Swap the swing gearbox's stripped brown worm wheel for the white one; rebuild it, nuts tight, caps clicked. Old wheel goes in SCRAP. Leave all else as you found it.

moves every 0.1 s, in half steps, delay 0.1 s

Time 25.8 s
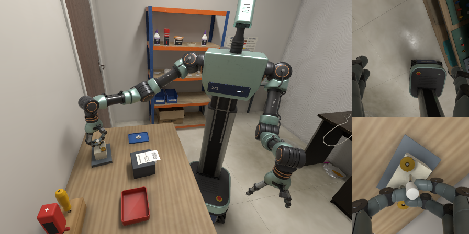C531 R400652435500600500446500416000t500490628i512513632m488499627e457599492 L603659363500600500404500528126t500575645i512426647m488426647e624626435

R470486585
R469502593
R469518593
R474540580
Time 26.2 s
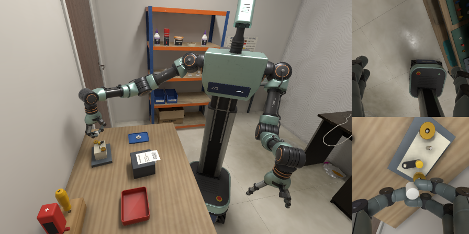C531 R394651452500600500445500416000t500490628i512513632m488499627e452595508 L603659363500600500404500528126t500575645i512426647m488426647e624626435

R476560566
R484576552
R488578540
R492564529
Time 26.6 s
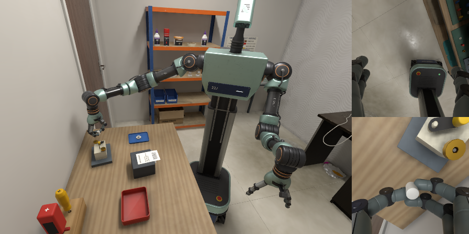C531 R389665465501600500445500416000t500490628i512513632m488499627e453597511 L603659363500600500404500528126t500575645i512426647m488426647e624626435

R495546520
R500534513
R501530509
R502528505
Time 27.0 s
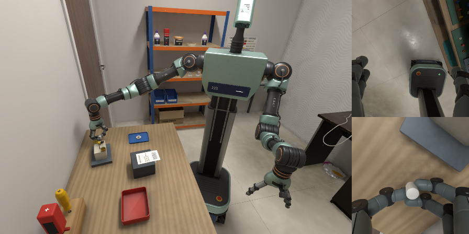C531 R387675468500600500445500416000t500490628i512513632m488499627e454599508 L603659363500600500404500528126t500575645i512426647m488426647e624626435

R503526503t500508496i500485490
R501514503
hold
hold
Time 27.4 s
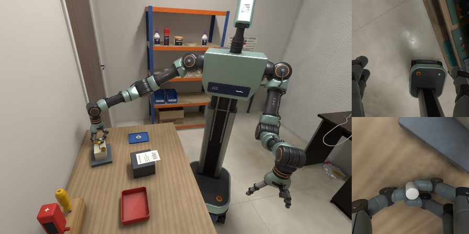C531 R387680469500600500445500416000t500490629i512513631m488498627e455600505 L603659363500600500404500528126t500575645i512426647m488426647e624626435

hold
Rt500504498i500492496m500499499
Rt500499500i500499500m500499500
Rt500498500i500501500m500502500
